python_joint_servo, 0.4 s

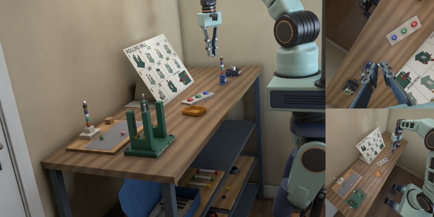R joints 37 37 -8 79 5 63 -7, 456 -387 184, 0 0 -100, 62 78 0, 14. Torso joints 429. Base. Camera -129 1299 516, 44 -84 -31, -90 -43 -12
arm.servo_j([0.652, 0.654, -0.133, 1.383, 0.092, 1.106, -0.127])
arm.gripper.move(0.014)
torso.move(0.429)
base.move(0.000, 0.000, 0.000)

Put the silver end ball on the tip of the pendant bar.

arm.servo_j([0.803, 0.766, -0.078, 1.197, 0.058, 1.177, -0.495])
arm.gripper.move(0.010)
